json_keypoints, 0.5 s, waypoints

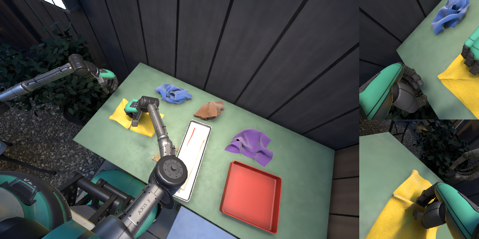R 495 44 774, 0 0 -100, -6 100 0, 4, tips 16 39 122, 21 57 124, 4 58 124, -13 55 122, -27 57 109. L 548 211 845, -21 4 -98, -96 17 21, 23, tips 15 -28 124, 21 -65 125, 4 -65 125, -13 -66 122, -28 -68 109. Base. Camera 238 -305 1560, 41 15 -90, 45 -89 5
{"right": {"points": [494.8, 44.0, 894.0, 495.5, 31.8, 774.0, 494.2, 55.5, 773.9], "thumb": [15.8, 38.8, 122.3], "index": [20.9, 56.7, 124.1], "middle": [4.4, 58.4, 124.1], "ring": [-12.5, 55.2, 121.8], "little": [-27.0, 56.9, 109.3]}, "left": {"points": [573.0, 206.1, 962.4, 527.1, 214.5, 849.8, 568.2, 207.0, 840.6], "thumb": [15.0, -27.5, 124.0], "index": [20.8, -65.2, 125.0], "middle": [3.7, -65.3, 125.2], "ring": [-12.8, -66.4, 121.7], "little": [-27.6, -68.5, 109.2]}, "base": [0.0, 0.0, 0.000]}

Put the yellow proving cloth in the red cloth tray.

{"right": {"points": [495.4, 42.6, 894.3, 494.8, 31.2, 774.5, 493.7, 51.2, 774.2], "thumb": [17.6, 57.8, 114.5], "index": [20.1, 45.0, 120.0], "middle": [4.4, 52.5, 122.2], "ring": [-12.5, 54.1, 121.8], "little": [-28.0, 55.3, 109.3]}, "left": {"points": [573.5, 206.0, 962.0, 527.7, 214.4, 849.4, 568.5, 207.0, 840.2], "thumb": [15.2, -27.1, 124.5], "index": [20.9, -65.3, 125.0], "middle": [3.9, -66.1, 124.8], "ring": [-12.7, -66.5, 121.7], "little": [-27.2, -68.6, 109.6]}, "base": [0.1, -0.1, 0.000]}
